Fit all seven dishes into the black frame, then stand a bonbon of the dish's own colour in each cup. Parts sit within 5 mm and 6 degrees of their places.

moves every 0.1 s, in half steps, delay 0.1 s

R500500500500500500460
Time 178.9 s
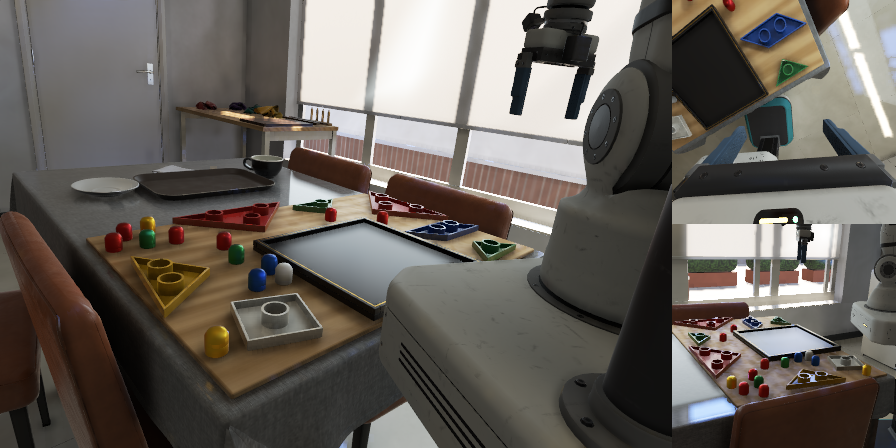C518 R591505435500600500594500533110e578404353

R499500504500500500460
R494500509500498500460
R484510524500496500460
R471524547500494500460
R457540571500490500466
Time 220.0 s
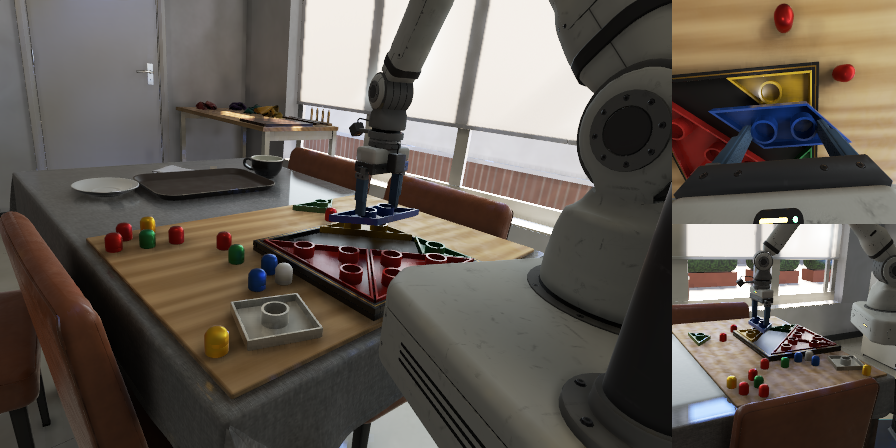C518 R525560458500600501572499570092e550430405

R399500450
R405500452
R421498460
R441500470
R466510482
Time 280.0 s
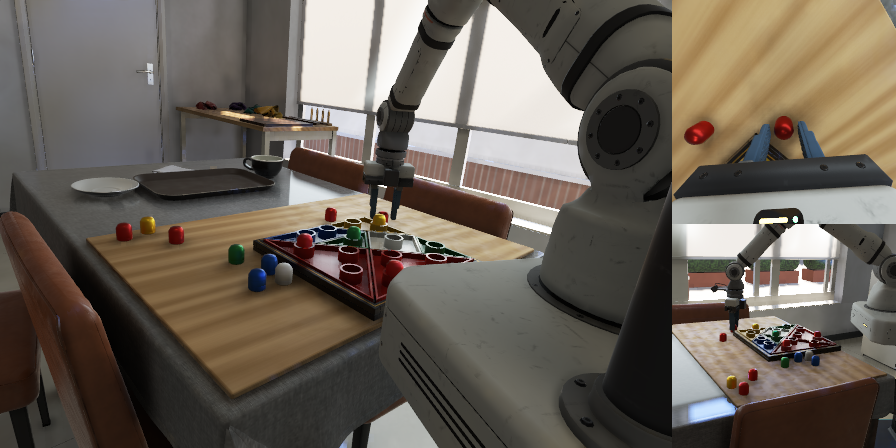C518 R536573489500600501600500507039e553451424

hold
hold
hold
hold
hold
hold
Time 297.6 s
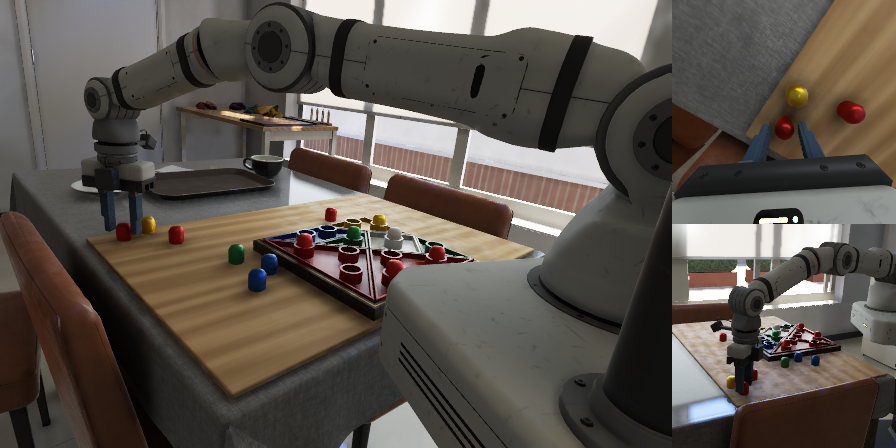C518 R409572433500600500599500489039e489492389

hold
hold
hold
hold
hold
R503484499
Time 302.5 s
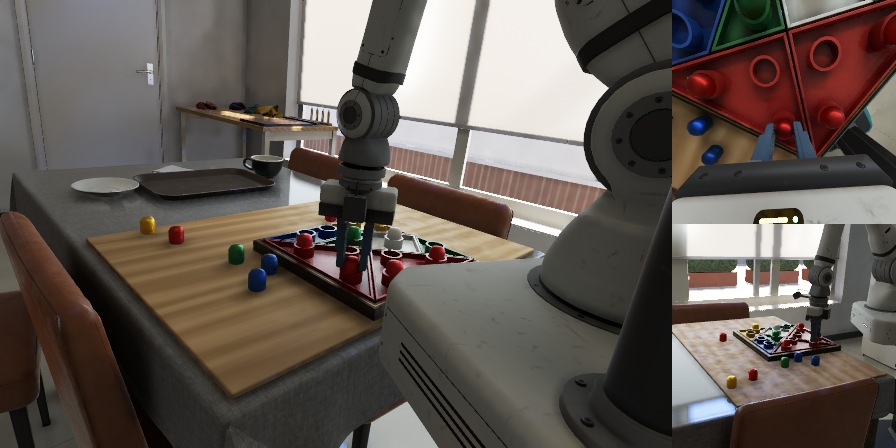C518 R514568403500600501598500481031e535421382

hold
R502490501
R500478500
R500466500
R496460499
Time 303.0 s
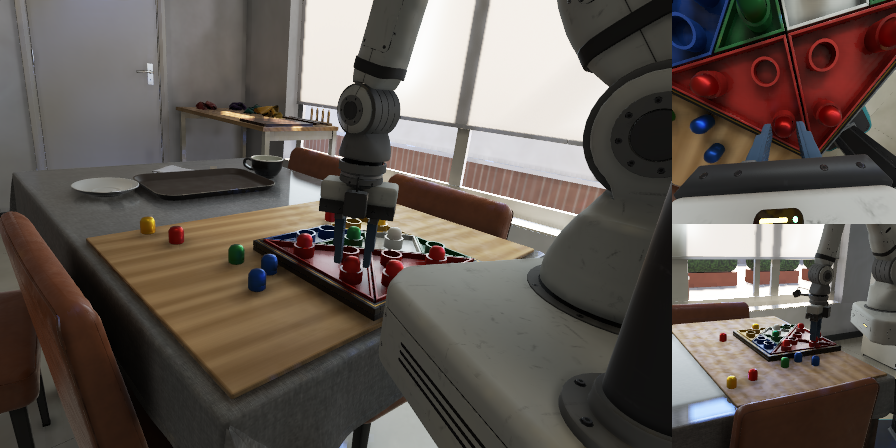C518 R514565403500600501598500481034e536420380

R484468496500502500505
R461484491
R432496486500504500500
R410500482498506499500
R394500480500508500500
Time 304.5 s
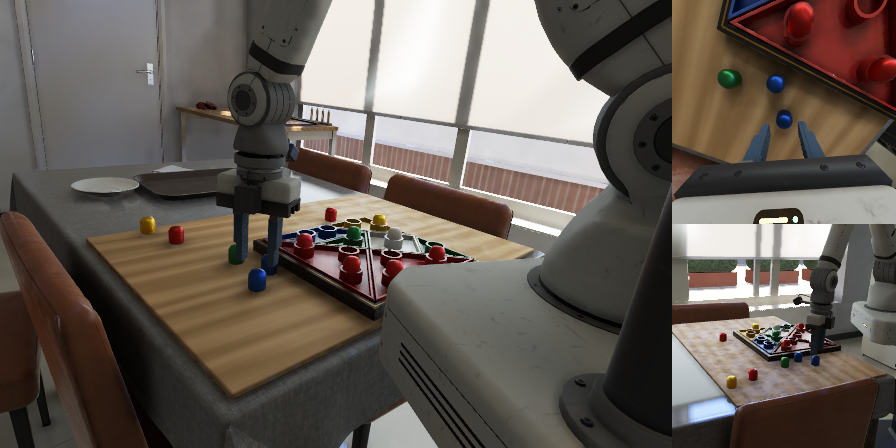C518 R478566395500600501596500473039e519427372

hold
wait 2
R500508500
R500518500
R500528500
R500530500
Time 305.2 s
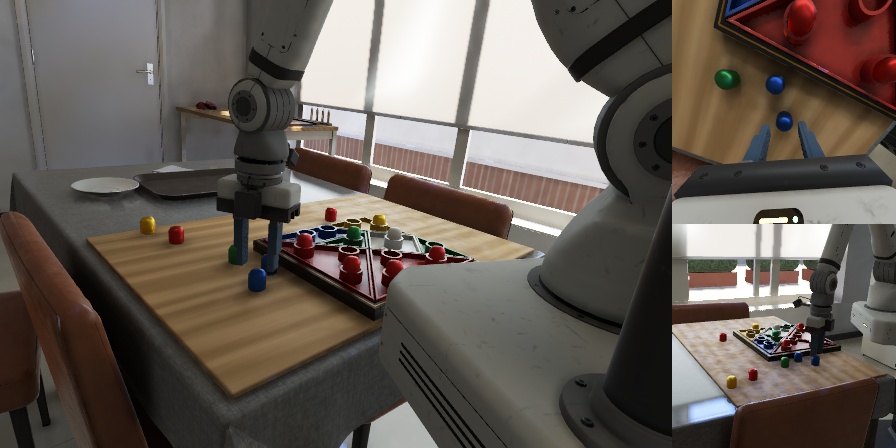C518 R478568395500600500596501473039e518428373

R502526501500502500500
R500518500
R500508500
hold
hold
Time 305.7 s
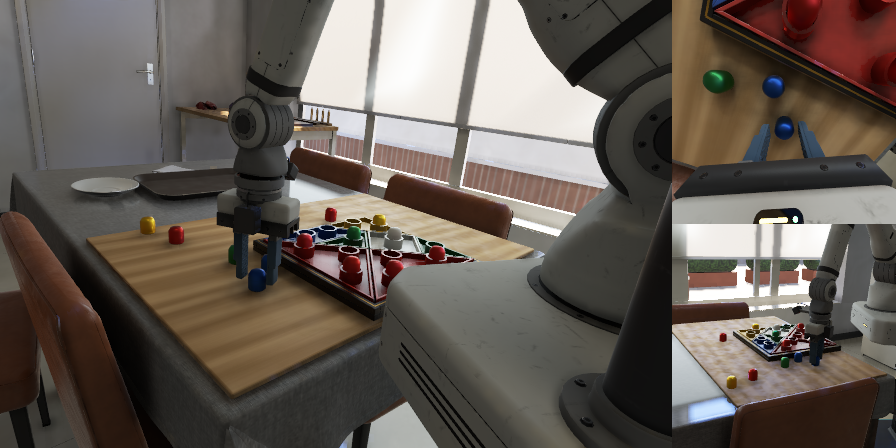C518 R478573395500600500596500472039e515432375

R500500500500500500484
hold
hold
hold
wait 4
R501486503
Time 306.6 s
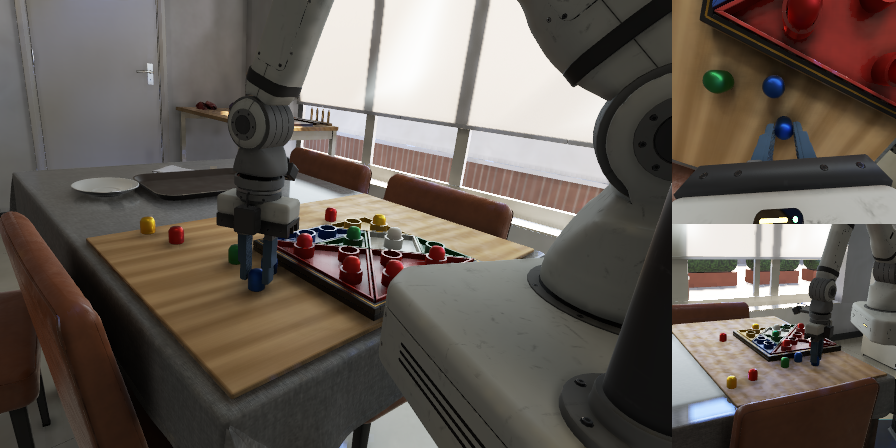C518 R477573395500600500596500472025e515432375

R505470509
R514446525
R522432547500502500500
R533430573500504500500
R543444592500504500500
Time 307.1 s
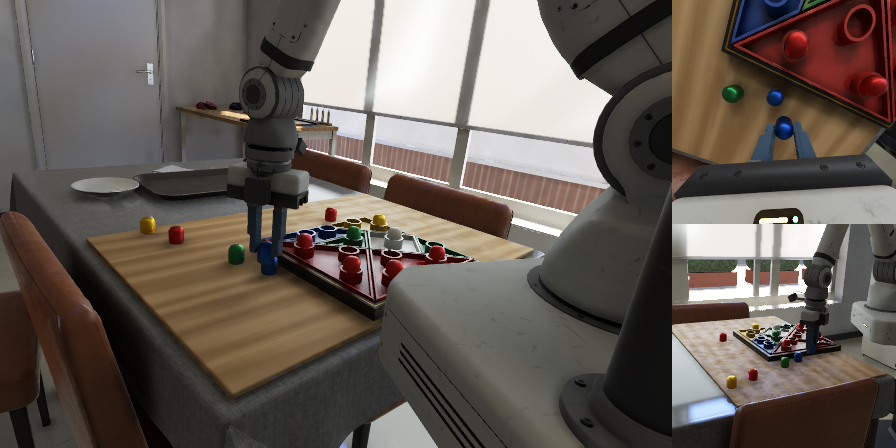C518 R481562402499600500596501471025e522426375

R548466601500504500500
R550488603501504498500
R549498605501504498500
R549502605500506500500
R547500604500506500500
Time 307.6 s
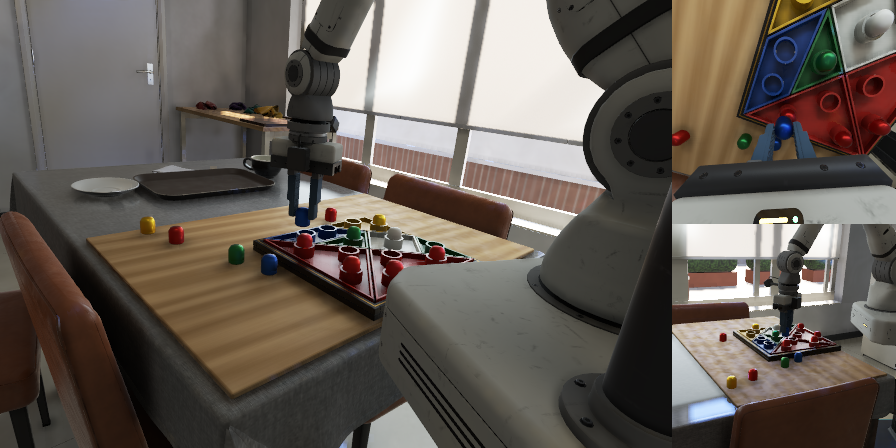C518 R493556428500600500595501468025e533424385

R545500599
R537502581503504499500
R530508561
R517522534
R507534516
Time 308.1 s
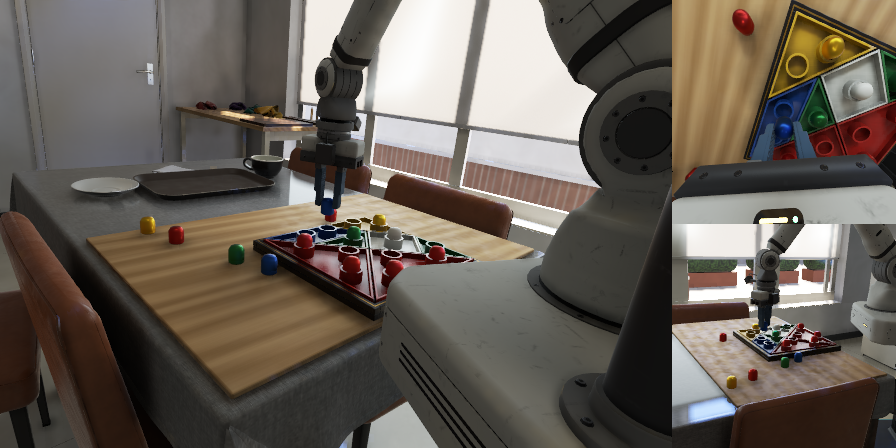C518 R503557449500600501593501465025e538429397

R502534505
R501522503
R501510498
hold
hold
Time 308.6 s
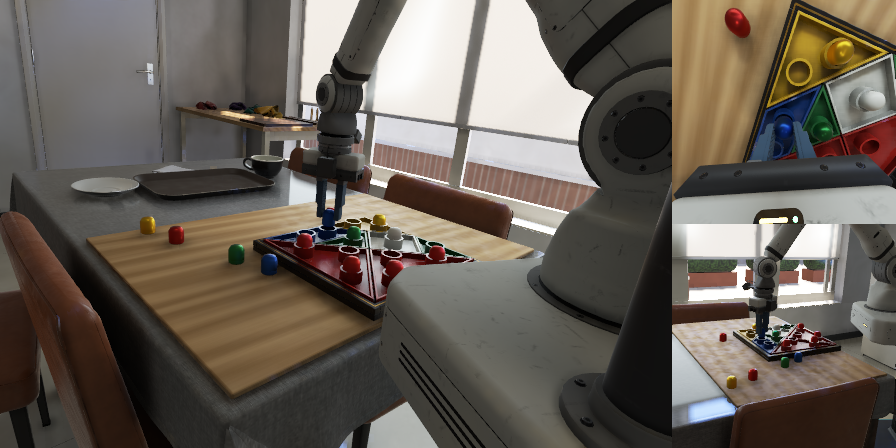C518 R503563450500600501593500464025e536433401

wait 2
R500502500
R498508499
R498516499
R500520500
R503518499
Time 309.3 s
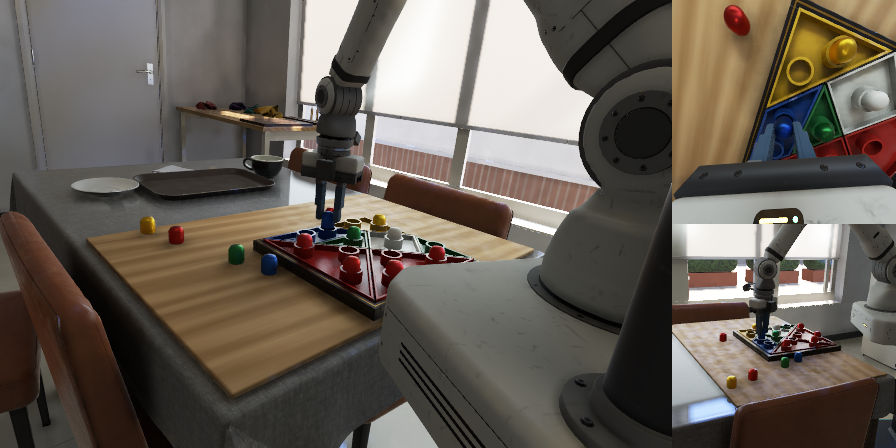C518 R503565450500600501593501464025e536434401

R500514500
hold
R500502500
hold
hold
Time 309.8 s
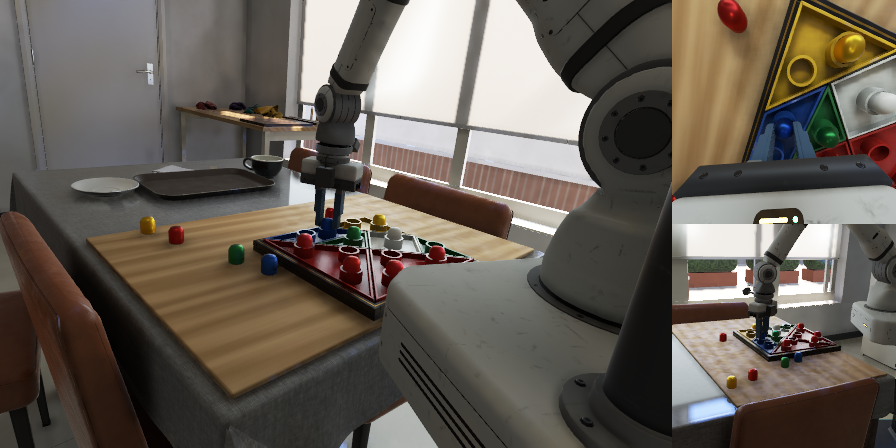C518 R503568450500600501593501465025e535435402

R500500500500500500509
hold
hold
hold
hold
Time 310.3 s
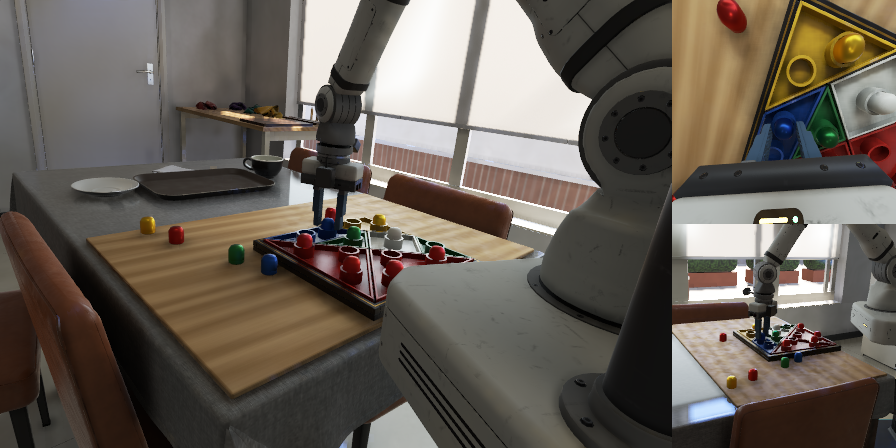C518 R503568450500600501593501465034e535435402

hold
R500492500
R500478500
R496464499
R492456499
R473464498500500500505
R446480496
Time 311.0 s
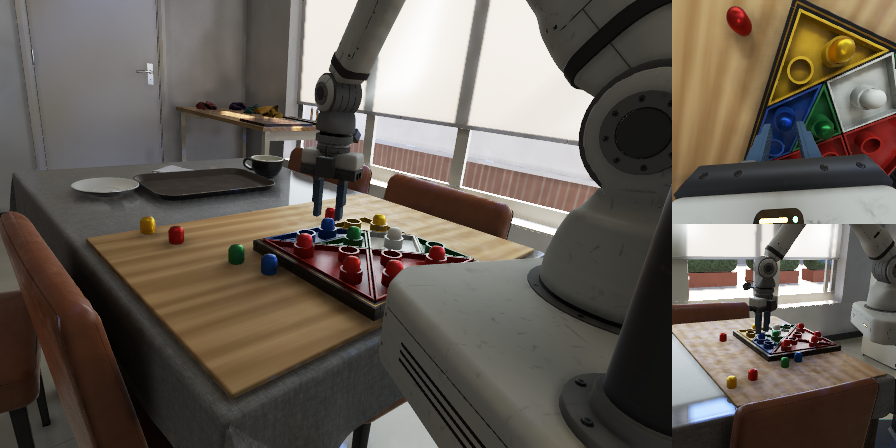C518 R502562450500600501593501464034e536432400

R419496494
R398500492
R387500492
R383500491
R383500492
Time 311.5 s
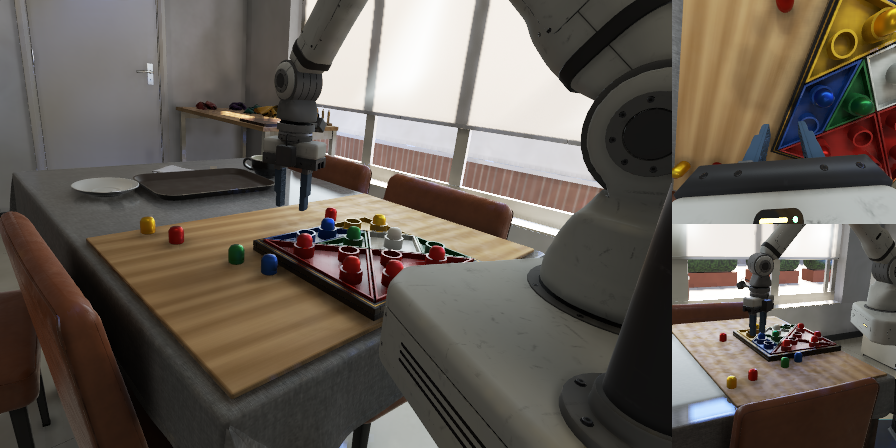C518 R482559448500600501593500464039e527437397

R383500492
R383500492
R384500493
R384500493
R383500491
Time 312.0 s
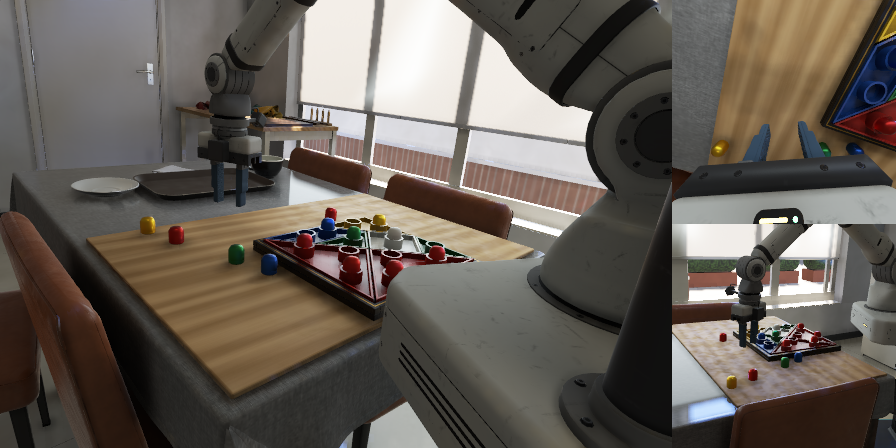C518 R452559446500600501593500464039e511450396

R383500491
R384500493
R397500494
R416502495
R443512497
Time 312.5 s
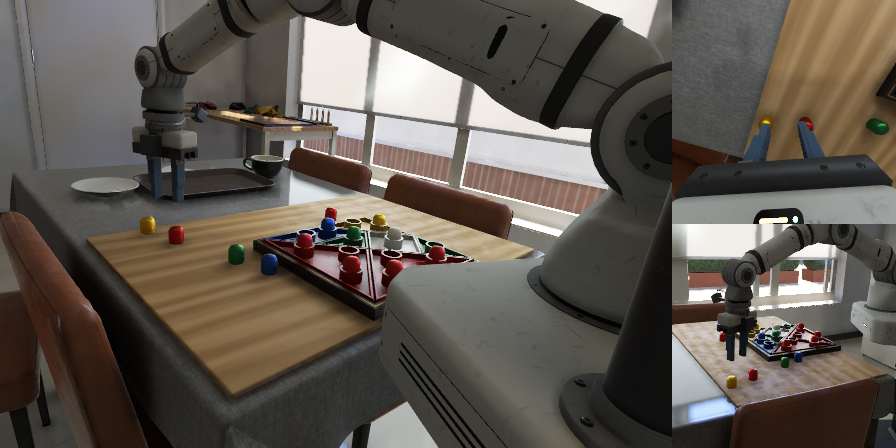C518 R423559444500600501593500464039e497472394

R470528499
R489534500
R497526501
R500514500
R500508500
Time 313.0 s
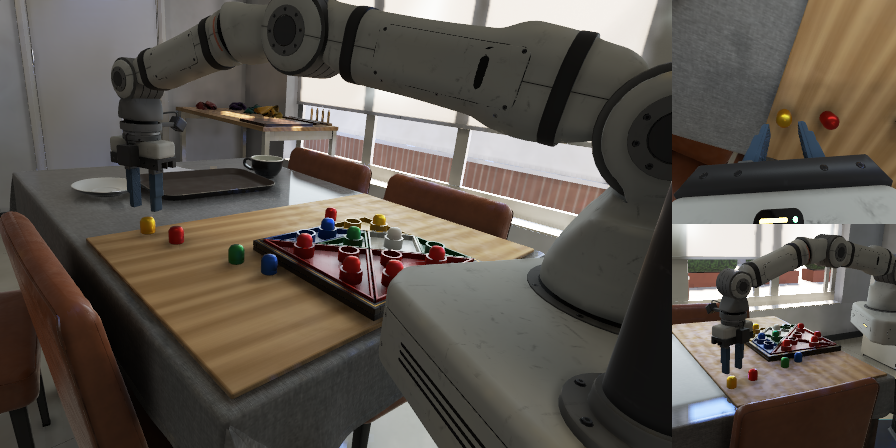C518 R415564444500600501593501464039e492487394

hold
hold
hold
hold
R500508500
R500518500
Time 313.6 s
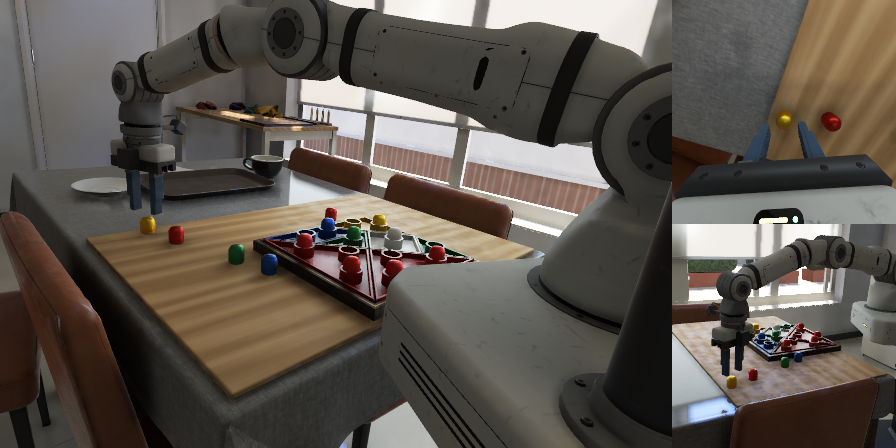C518 R415565444499600501593501464039e492487394

R500528500
R500530500
R500526500
R500518500
R500508500
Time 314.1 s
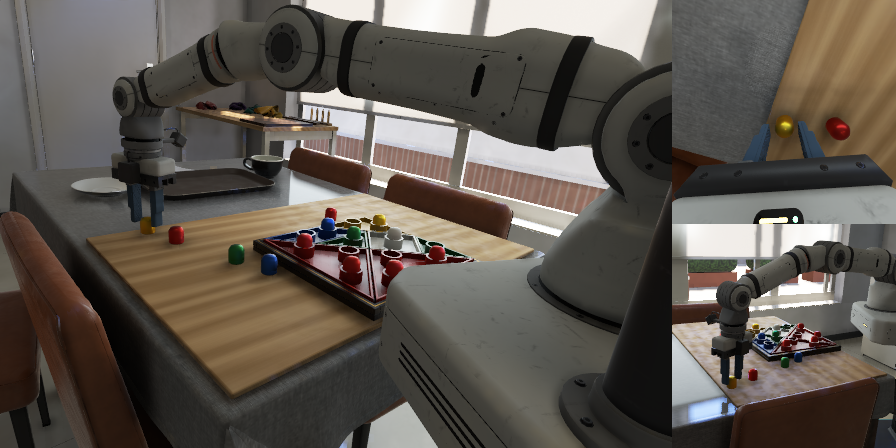C518 R415572444500600501593501464039e492491395

hold
hold
R500500500500500500484
hold
hold
hold
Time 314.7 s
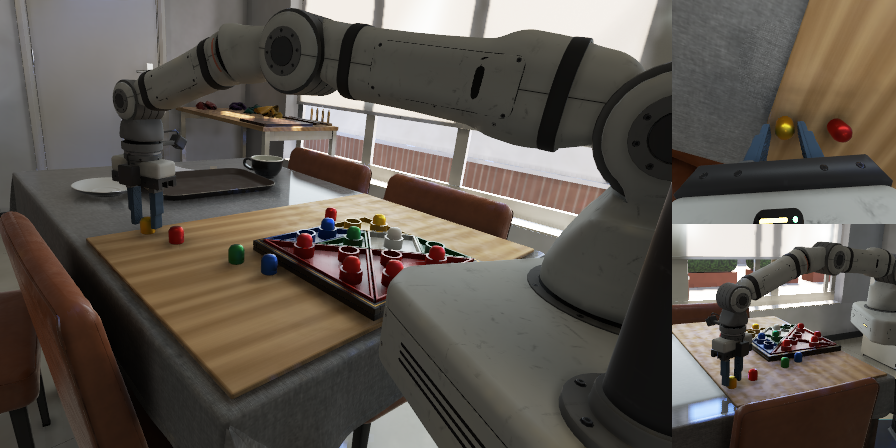C518 R415573444500600501593501464033e492492395

hold
hold
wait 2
R504484500
R512466503
R534442507
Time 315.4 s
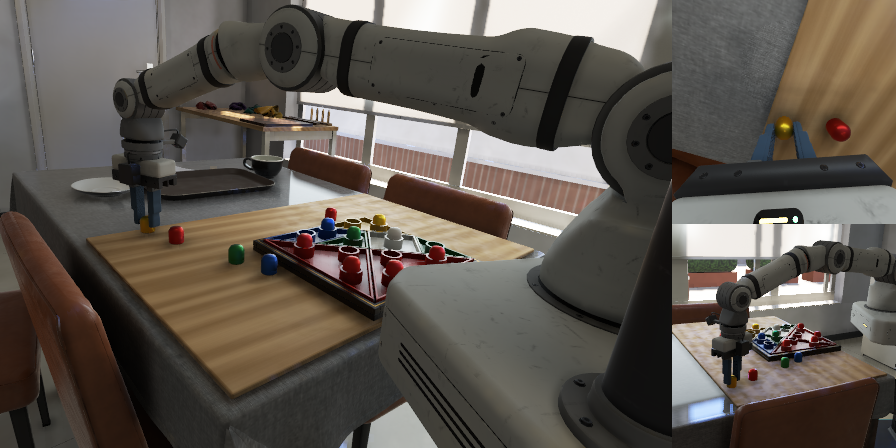C518 R416571444500600501593501464025e492491395

R559434513
R588446517
R608472521498500499500
R620492523
R622498524
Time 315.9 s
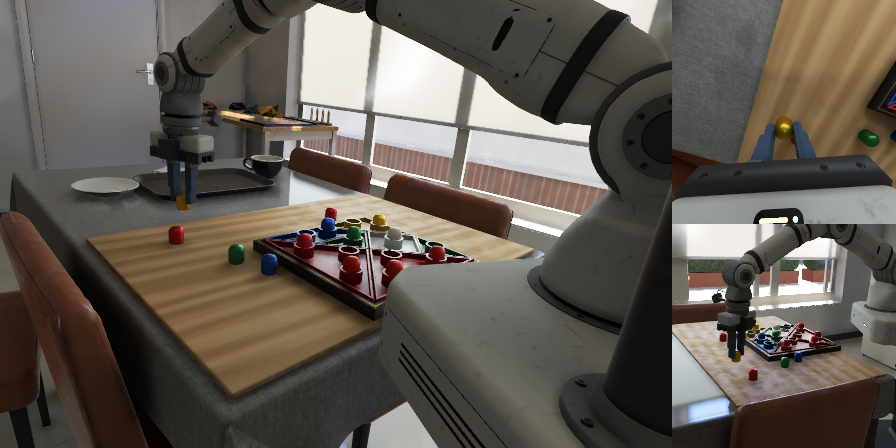C518 R435560448499600501593501464025e501465396

R620498523
R620498523
R620498523
R620500523
R620500523
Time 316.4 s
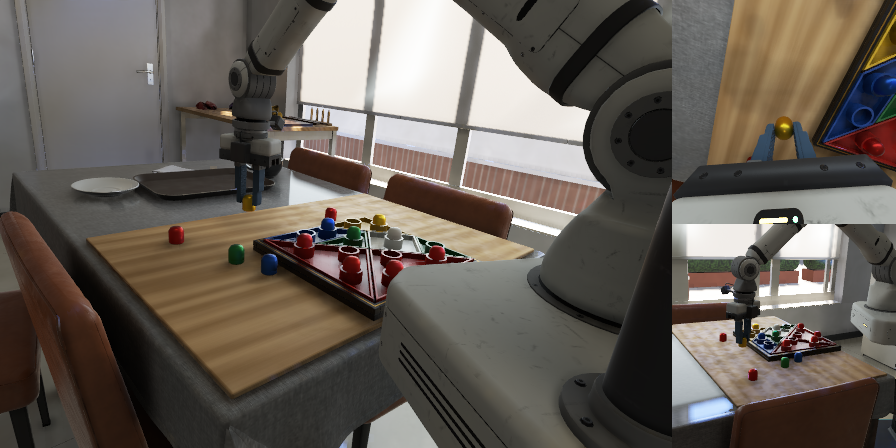C518 R466560454499600500593501464025e517448400

R619500525
R619498525
R620498523
R620500523
R615500524
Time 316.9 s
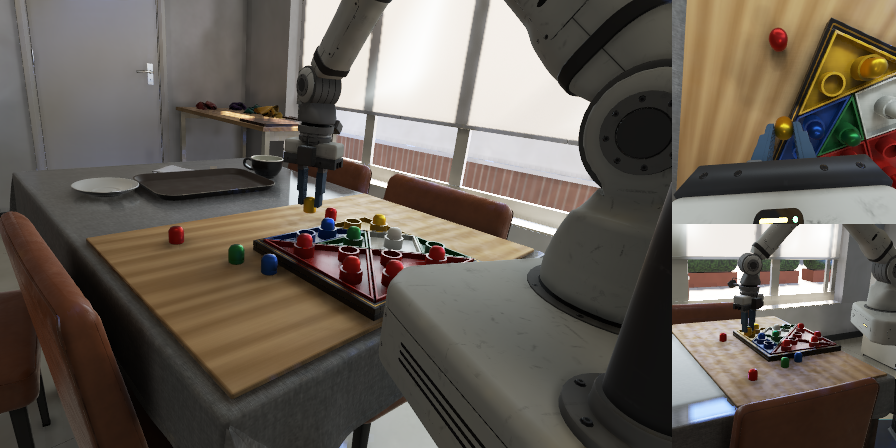C518 R496560460499600500593501464025e532438404

R599500522
R578500516
R548502508
R523504502
R506510502
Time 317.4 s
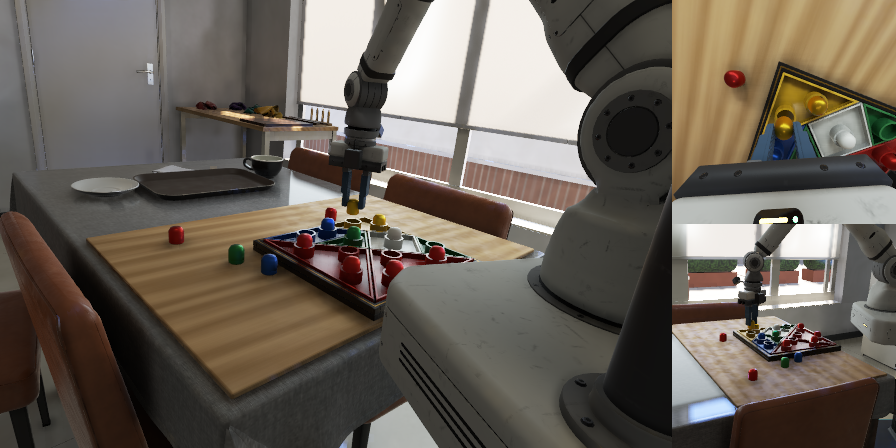C518 R516561464499600500593501464025e544435407

R500516500
R500512500
hold
hold
R500500500
hold
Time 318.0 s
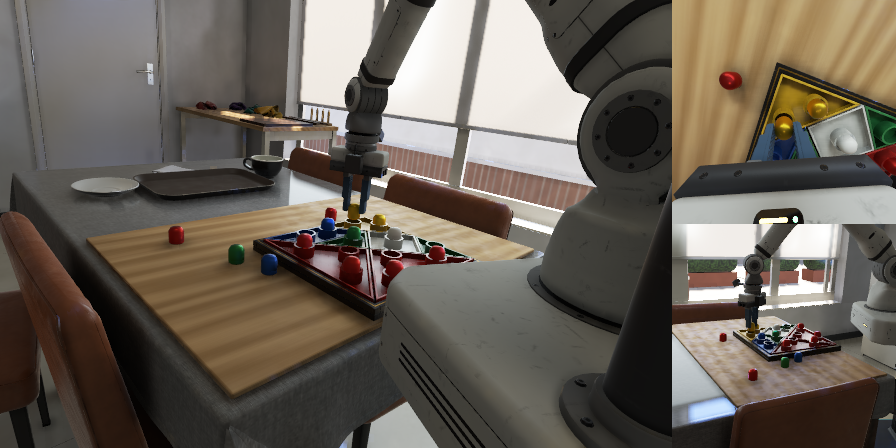C518 R517563465500600500593500464025e544436408

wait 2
R500502500
R500508500
R500516500
R500522500
R500520500
R500514500
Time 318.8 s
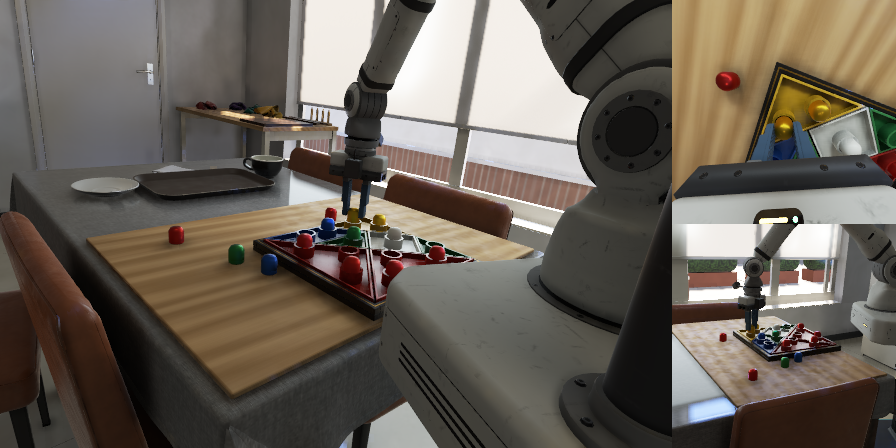C518 R517566465500600500593500464025e543438410

hold
hold
R500502500500500500509
hold
hold
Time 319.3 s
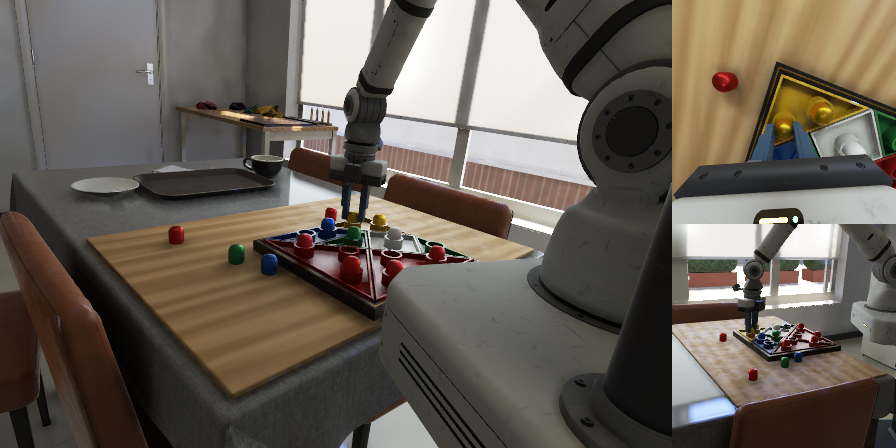C518 R516568465500600501593500464026e543439410

hold
R500496500
R500484500
R500470500
R499462502
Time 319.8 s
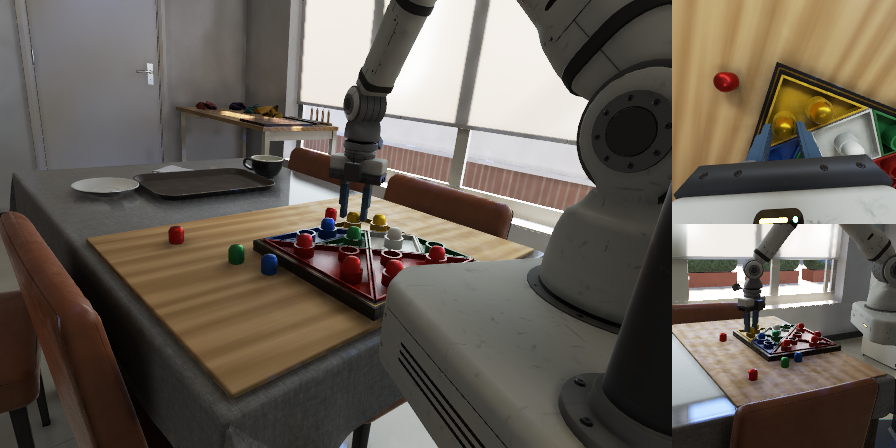C518 R516566465500600500593500464034e543438410

R497462507500502500504
R487476527500504500500
R474490550500506500500
R460500575500508500500
R455502588500508500500
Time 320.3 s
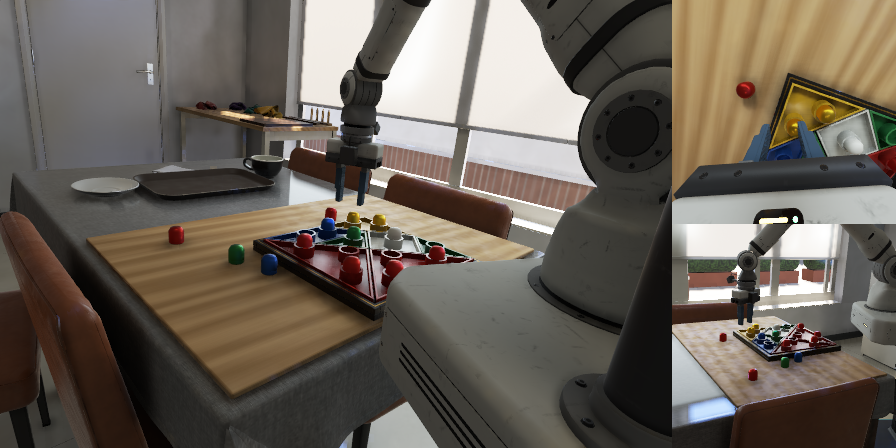C518 R513560472500600500592500462038e543437409

R458500580500508500500
R466502564500506500500
R478514539502504501500
R491526518
R499528504
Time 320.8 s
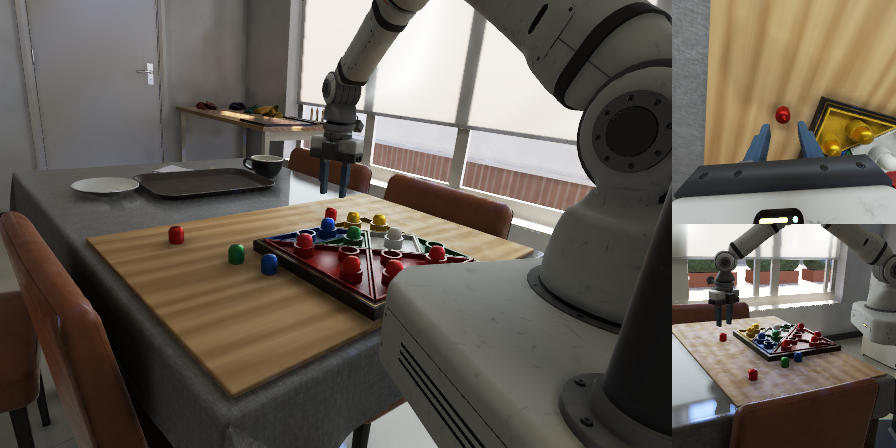C518 R505562488500600500590500456038e539451418

R500522500
hold
R500504500
hold
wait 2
R500506500
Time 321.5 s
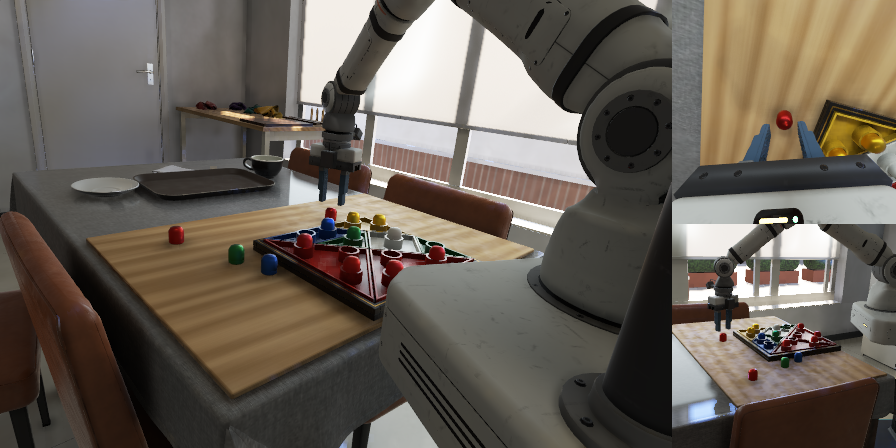C518 R504566488500600501590501457038e538453420

R500516500
R500528500
R500532500
R500526500
R500516500
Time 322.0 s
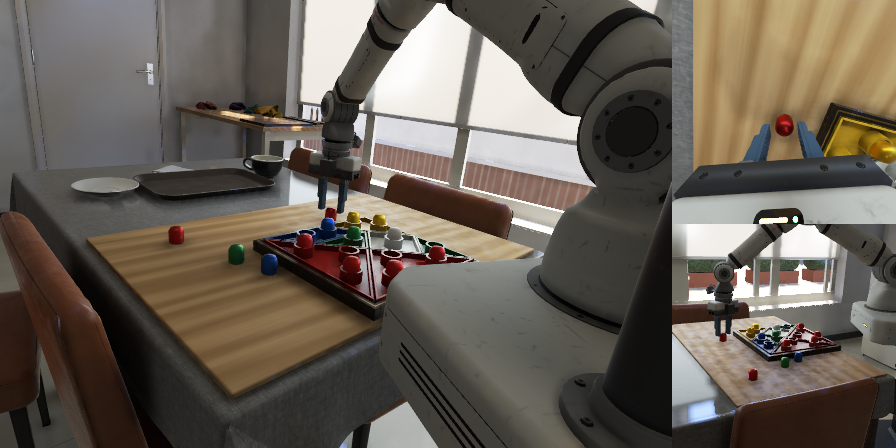C518 R504571488500600501590501457038e537456421

R501508498
hold
hold
R500498500500500500485
hold
hold
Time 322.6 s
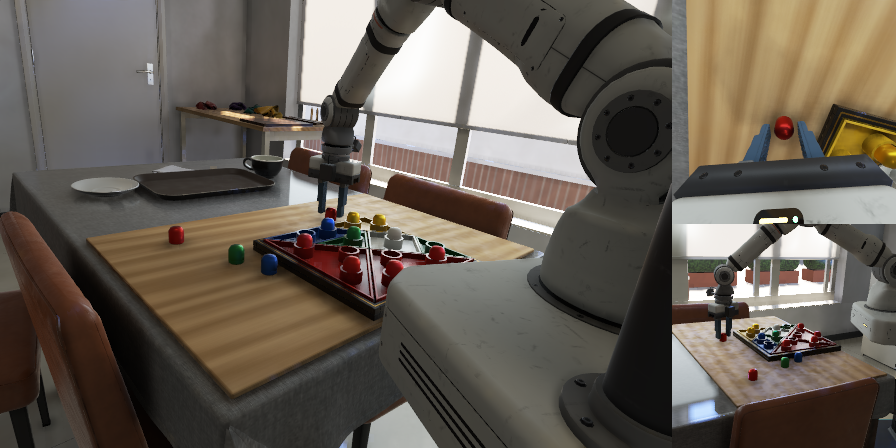C518 R504573488500600501590501457038e537458422

R500500500
hold
hold
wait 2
R501486498
R503470493
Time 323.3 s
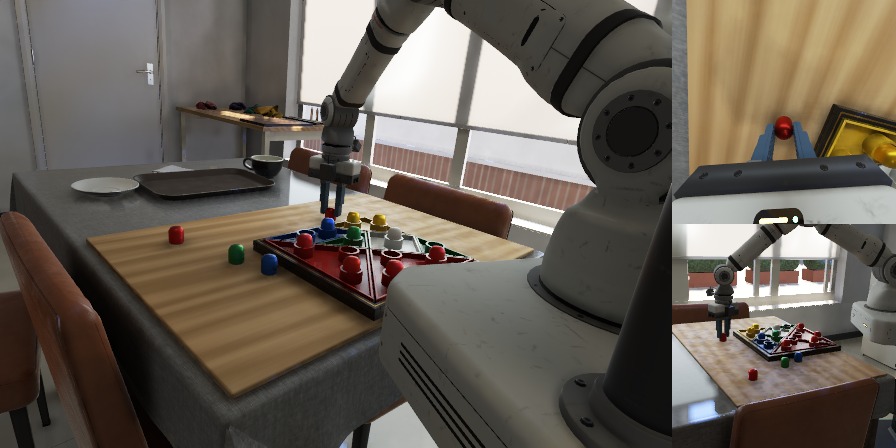C518 R504573488500600501590500457025e537458422

R512446475
R522432450
R532428424
R539440406
R545464395
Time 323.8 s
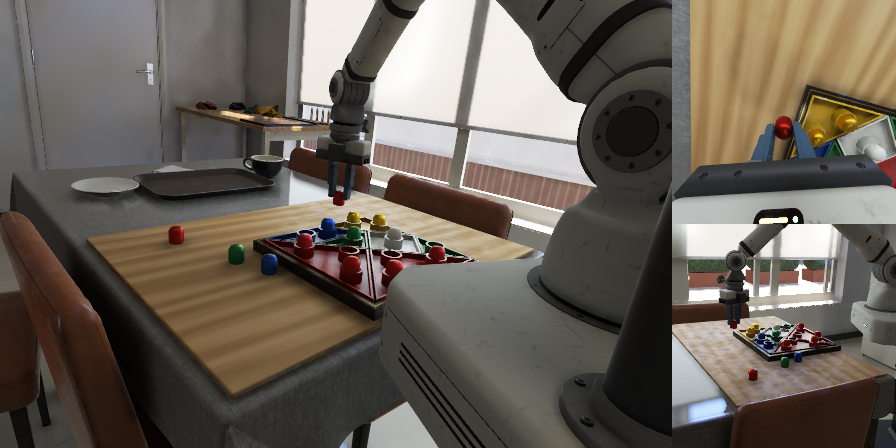C518 R509558477500600501590501457025e541443414

R546486394
R546498394
R544500393
R546498394
R546500394
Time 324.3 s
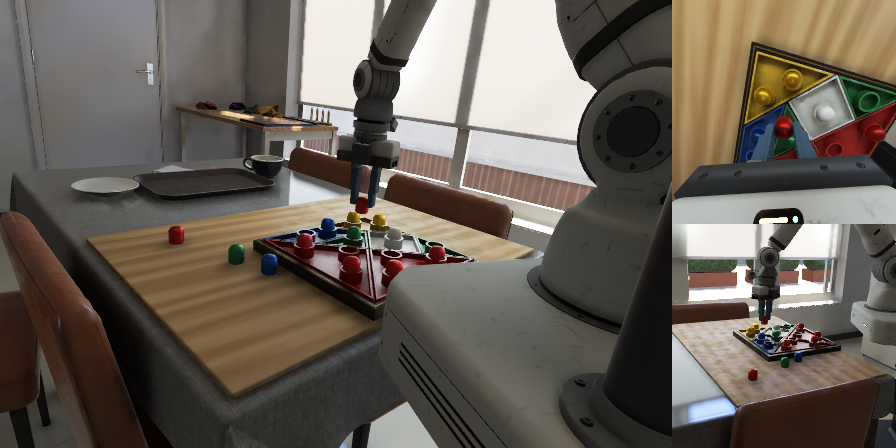C518 R521556450500600501590501457025e547426398

R545500395
R541500400
R535502417
R527508437
R517522464
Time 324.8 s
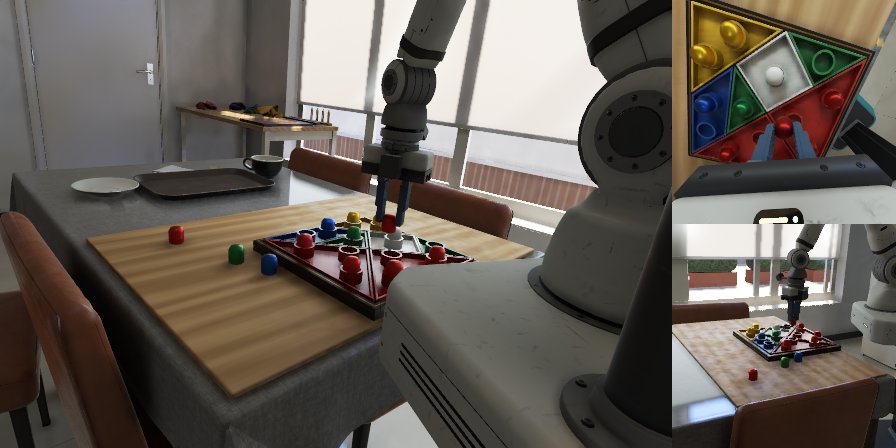C518 R531556426500600501590501457025e552417386

R507534483
R501534496
R500524500
hold
R500502500
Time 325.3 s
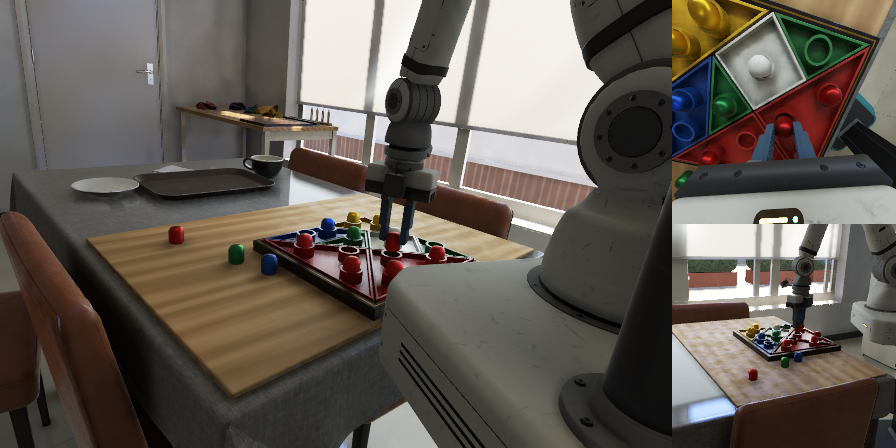C518 R532563422500600501590500457025e550419389

hold
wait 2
R500504500
R500508500
R500516500
R500520500
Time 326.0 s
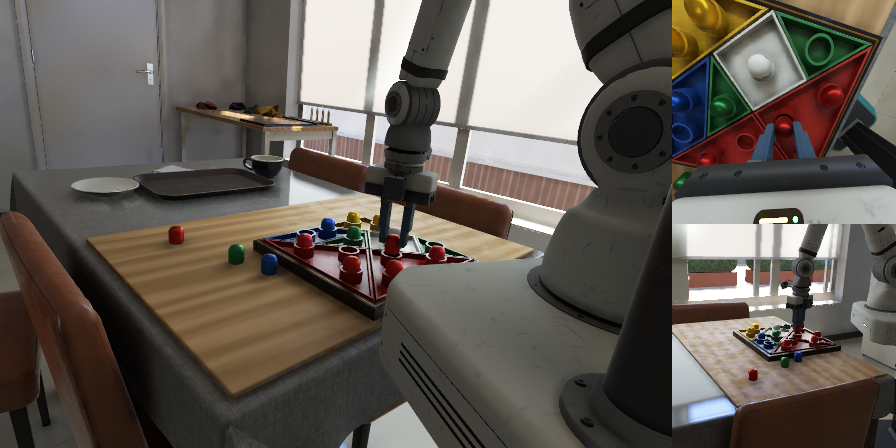C518 R532564422500600501590501457025e550420390

R502520501
R502514501
hold
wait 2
R500500500500500500509
hold
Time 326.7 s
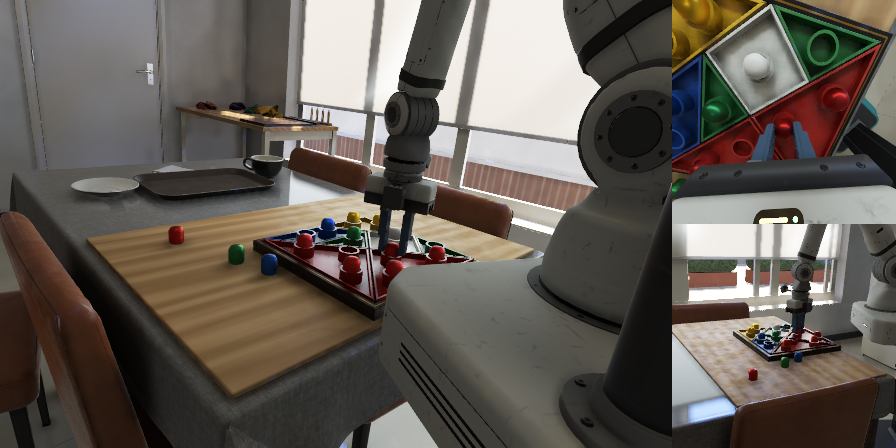C518 R532568423500600501590501457025e548422393

hold
hold
R500492500
R498478499
R498464499
